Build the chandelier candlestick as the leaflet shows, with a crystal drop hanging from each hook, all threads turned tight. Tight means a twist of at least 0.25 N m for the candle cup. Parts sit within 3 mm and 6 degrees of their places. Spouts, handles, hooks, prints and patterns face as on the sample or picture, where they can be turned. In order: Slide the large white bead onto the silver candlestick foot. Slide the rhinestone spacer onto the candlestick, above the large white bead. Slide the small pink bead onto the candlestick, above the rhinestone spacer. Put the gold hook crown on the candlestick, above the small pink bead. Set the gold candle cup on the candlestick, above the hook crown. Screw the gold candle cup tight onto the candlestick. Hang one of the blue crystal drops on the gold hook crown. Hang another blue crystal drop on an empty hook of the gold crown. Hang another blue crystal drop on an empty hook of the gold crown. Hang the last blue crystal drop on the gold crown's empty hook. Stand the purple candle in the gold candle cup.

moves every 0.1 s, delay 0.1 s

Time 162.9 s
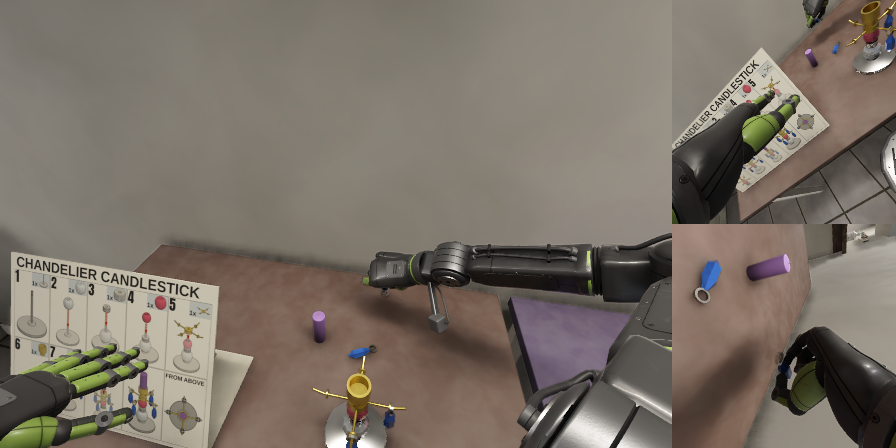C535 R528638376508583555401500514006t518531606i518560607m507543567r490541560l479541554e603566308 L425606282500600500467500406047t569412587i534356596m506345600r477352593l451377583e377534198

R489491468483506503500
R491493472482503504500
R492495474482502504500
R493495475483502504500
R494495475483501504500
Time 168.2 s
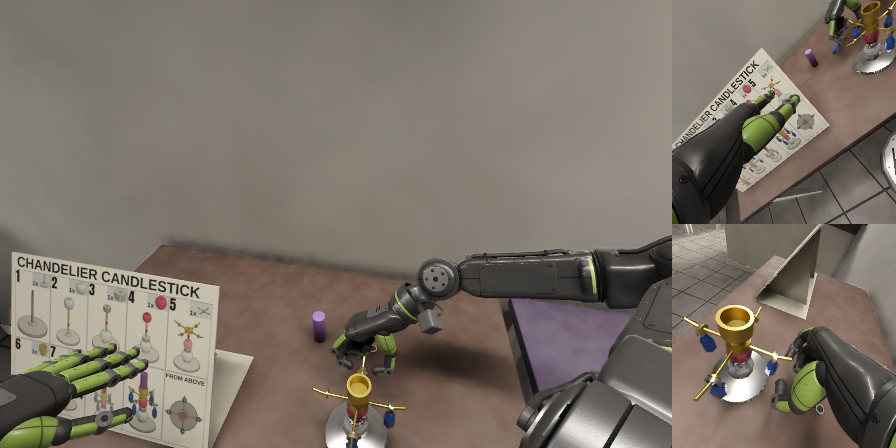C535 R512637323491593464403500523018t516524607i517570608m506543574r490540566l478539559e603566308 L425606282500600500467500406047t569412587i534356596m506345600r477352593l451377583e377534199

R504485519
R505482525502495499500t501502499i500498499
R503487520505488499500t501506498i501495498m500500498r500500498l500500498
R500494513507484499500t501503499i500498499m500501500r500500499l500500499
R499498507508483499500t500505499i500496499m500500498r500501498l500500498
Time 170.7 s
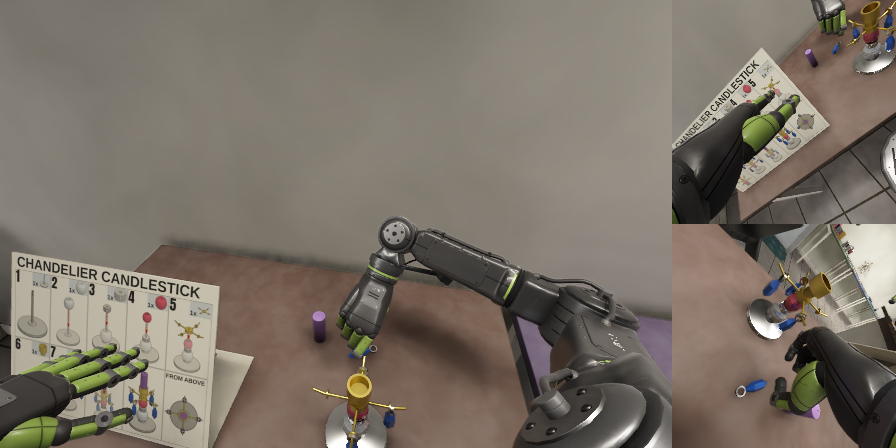C535 R513638340481598508461500408015t517526606i517569608m506543574r490540566l478539559e586594315 L425606282500600500467500406047t569412587i534356596m506345600r477352593l451377583e377534198

R501503501502482507500
R501503502502483507500
R500504502501483507500
R500505502501482507500
R500506502501482507500e489501506
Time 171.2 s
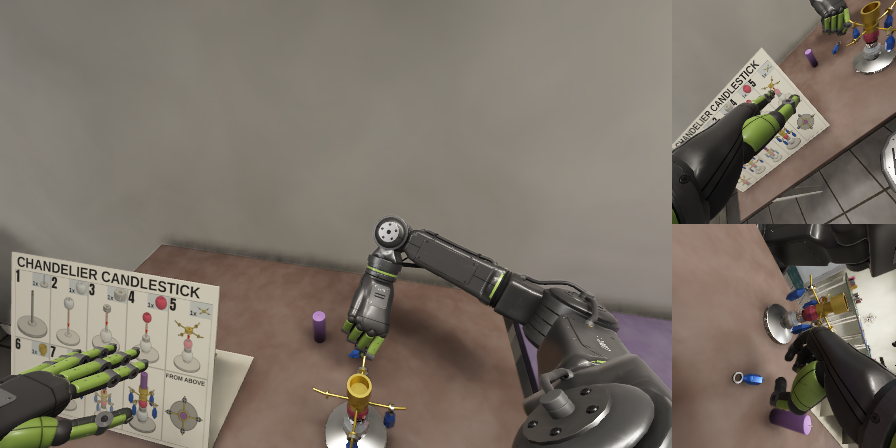C535 R513640341466594502493500400015t517526606i517569608m506543574r490540566l478539559e581596316 L425606282500600500467500406047t569412587i534356596m506345600r477352593l451377583e377534198

R501507503500483507500e490496508
R501511503499484506500e489497508
R501516502499485506500
R500515501500489504500
hold
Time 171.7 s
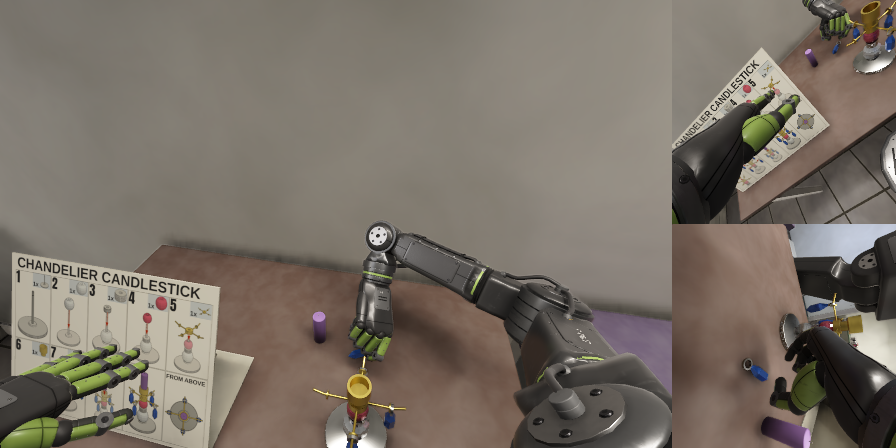C535 R513646342456589489524500403015t517526606i517569608m506543574r490540566l478539559e576597319 L425607282500600500467500406047t569412587i534356596m506345600r477352593l451377583e377534198

R500501499500499500500
hold
hold
R499501500
R497505502501499500500
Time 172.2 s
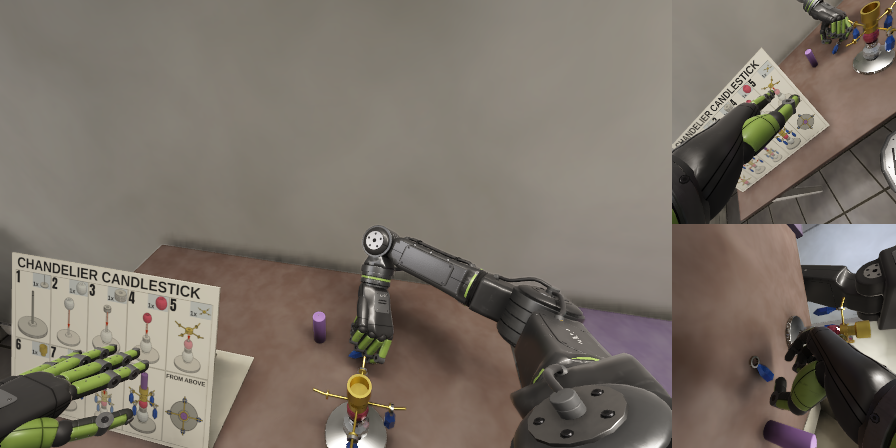C535 R513649343455588486528500404015t517526606i517569608m506543574r490540566l478539559e574598320 L425607282500600500467500406047t569412587i534356596m506345600r477352593l451377583e377534198

R497509502
R498512501
R499514500
R499513500
R500511500
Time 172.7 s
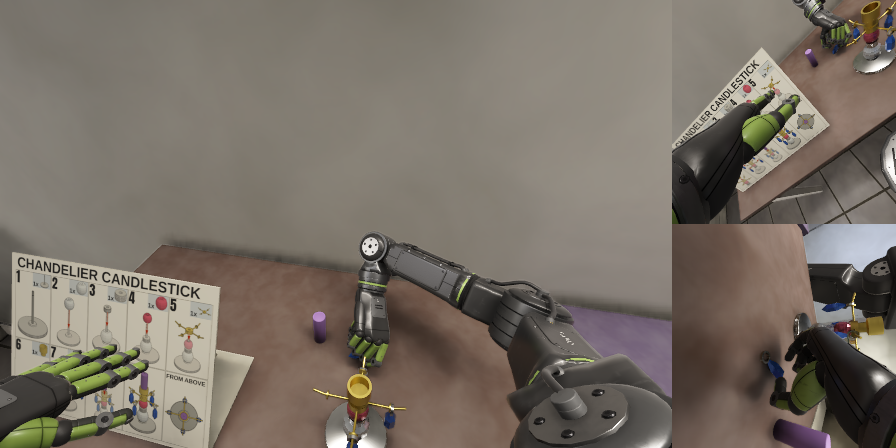C535 R512654344455588486529500404015t517526606i517569608m506543574r490540566l478539559e571600320 L425607282500600500467500406047t569412587i534356596m506345600r477352593l451377583e377534198

R500507499
hold
R500500499
hold
hold
Rt500505500i500496501
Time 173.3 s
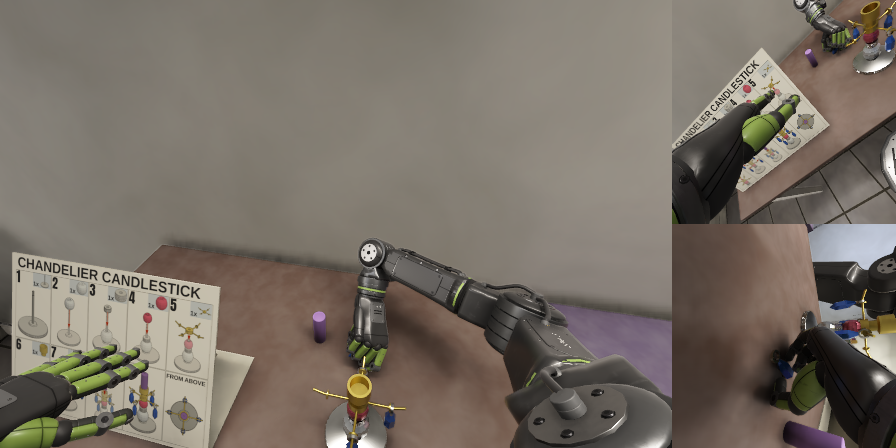C535 R512658344455588487529500404015t517526606i517568607m506543574r490540566l478539559e570601319 L425607282500600500467500406047t569412587i534356596m506345600r477352593l451377583e377534199

hold
Ri500495501
Ri500495500
Rt500501500i501495500
Rt500497500i501495500
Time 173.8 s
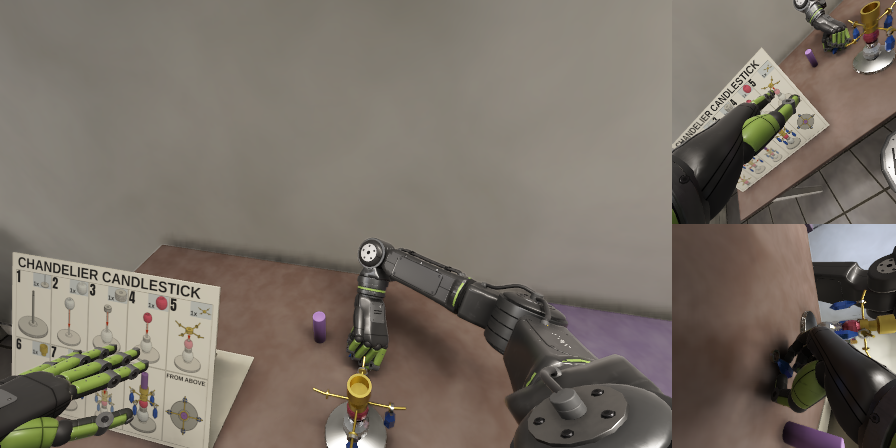C535 R512658344455588487529500404008t517531607i518564608m506543574r490540566l478539559e570601320 L425607282500600500467500406047t569412587i534356596m506345600r477352593l451377583e377534199

Rt500496500i501495500
Rt500500499i500499500
Rt500505499i500498499m500500498r500500498l501500498
Ri500498499m500500497r500500497
R500494499m500500497l501500497
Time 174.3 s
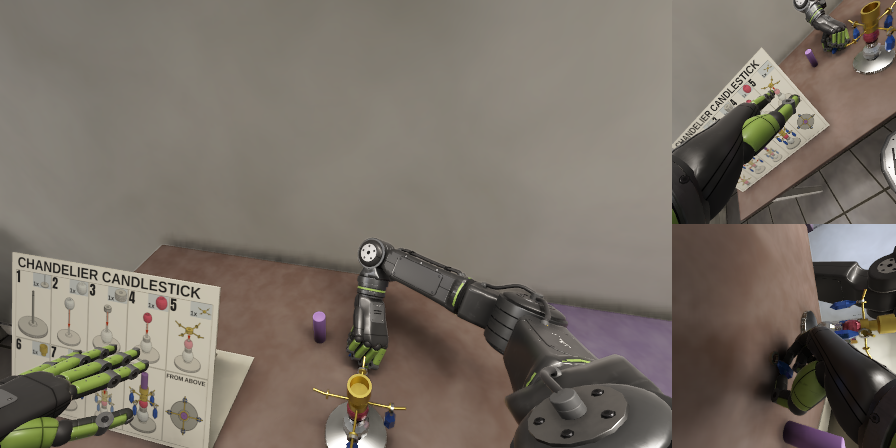C535 R512658344455588487529500404007t517530606i518561607m506543573r490540565l479539559e570601319 L425607282500600500467500406047t569412587i534356596m506345600r477352593l451377583e377534199

R500483498i501497499m500500497r500500497
R496472496501503497500m500500497r500500497l500500498e506488505
R490466492502507493500i500498499m500500497l500500498e506483508
R485469489502510489500m500500497r500501498l500501498e501486508
R482477487502512487500t500501499
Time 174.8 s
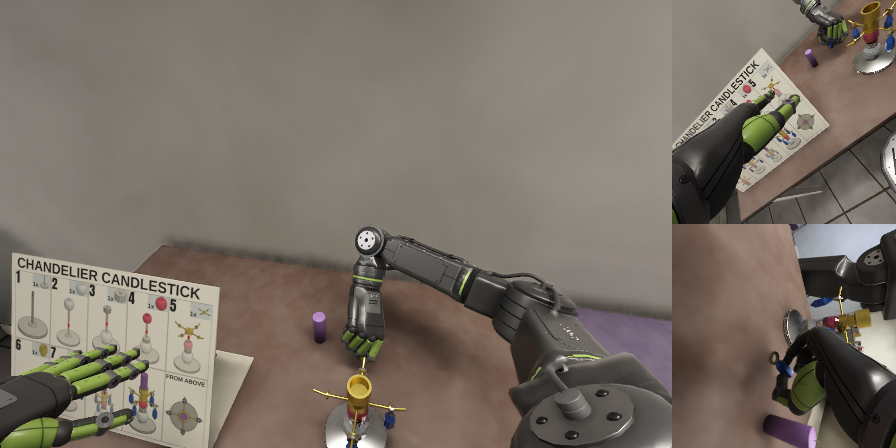C535 R509647342461592491523500403006t517531607i518561607m506543569r490540561l479539555e572597321 L425607282500600500467500406047t569412587i534356596m506345600r477352593l451377583e377534198

R480485486502512486500
R479490486502512485500
R480492487501513485500
R482492487500513486500e482497508
R483493485499513486500e483494509
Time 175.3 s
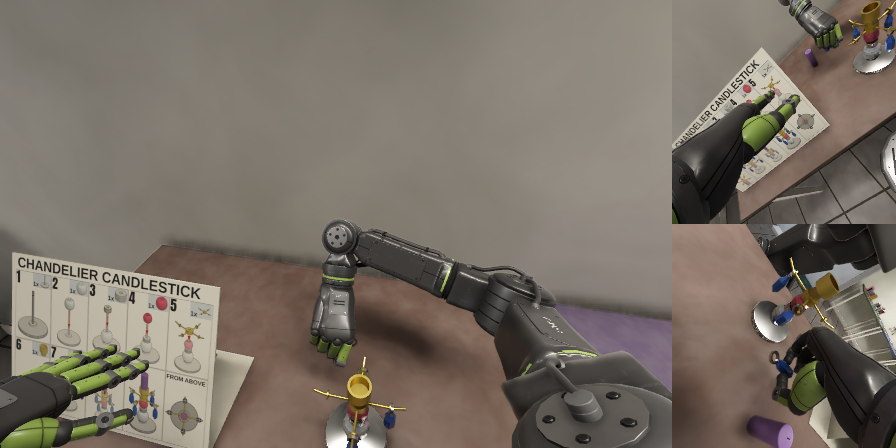C535 R500641336486599500500500400006t517531607i518561607m506543567r490541560l479540554e566596324 L425607282500600500467500406047t569412587i534356596m506345600r477352593l451377583e377534198

R484493485499512486500e481497508
R484494484498512486500e479502505
R486494484497513486500e481497506
R487494484497513486500e482493507
R487494483497513486500
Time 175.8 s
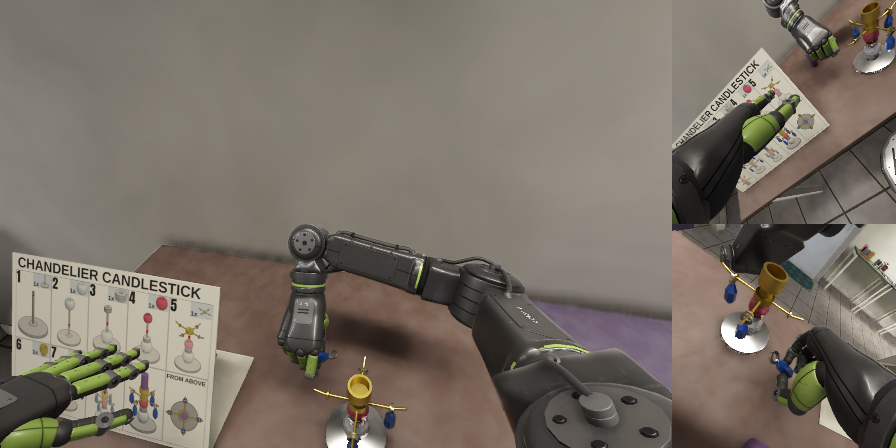C535 R492638328513599497477500403006t517531607i518561607m506543567r490541560l479540554e557594328 L425607282500600500467500406047t569412587i534356596m506345600r477352593l451377583e378534198

R488494482496513486500
R489494482495512487500
R490494482494512487500
R491495482493513487500
R491495482493513487500
